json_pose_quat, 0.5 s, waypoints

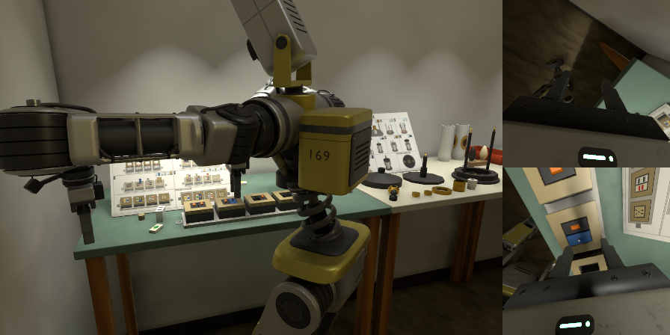R 305 -104 80, 1 1 -100, 76 -65 0, 52. L 380 351 101, 0 0 -100, 91 -42 0, 59. Base. Camera -320 678 429, 56 -79 -26, -82 -58 -2
{"right": {"position": [0.305, -0.104, 0.080], "rotation": [0.002, -0.909, -0.417, -0.008], "gripper": 0.052}, "left": {"position": [0.380, 0.351, 0.101], "rotation": [0.002, 0.843, 0.538, -0.001], "gripper": 0.059}, "base": [0.000, 0.000, 0.000]}

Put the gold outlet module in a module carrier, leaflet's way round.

{"right": {"position": [0.330, -0.255, 0.081], "rotation": [0.007, -0.952, -0.304, -0.019]}, "left": {"position": [0.380, 0.350, 0.102]}}
